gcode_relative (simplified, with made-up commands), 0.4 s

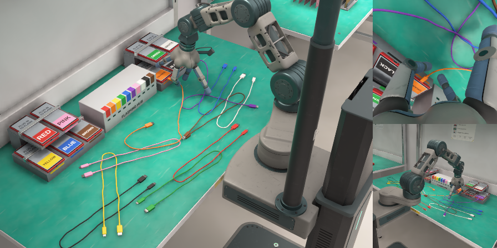R 586 -212 57, 16 0 -99, -1 100 0, 25, tips 0 -22 157, 123 0 139, 0 22 157, -115 0 145. Base. Camera -368 1107 1201, 44 -63 -64, -82 -58 0

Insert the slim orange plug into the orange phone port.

G91 G1 X-17.7 Y0.1 Z16.4 A0.0 B0.0 C0.0 S26.0
M100 (ring) 4.6 0.0 5.8
